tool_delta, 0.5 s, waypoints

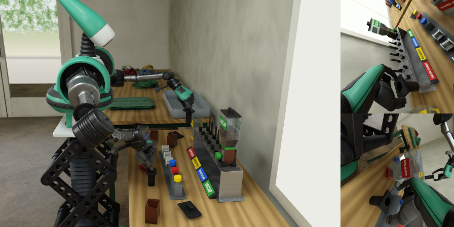R -77 636 1273, 47 88 8, -16 -1 99, 51, tips 15 1 124, 15 91 126, 6 44 74, -10 40 66, -21 39 59. L 115 500 1680, 42 88 22, -45 -1 89, 35, tips 15 -13 124, 15 -81 125, 6 -45 63, -10 -42 56, -22 -42 51. Base. Camera 1484, 1 30 95, 100 -2 0

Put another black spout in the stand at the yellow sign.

R500500500500500500501t500500500i500500500m500500501r500501500l500500500 L460407524520499536485t501489499i501510499m500500500r500501501l500500501 B500500500
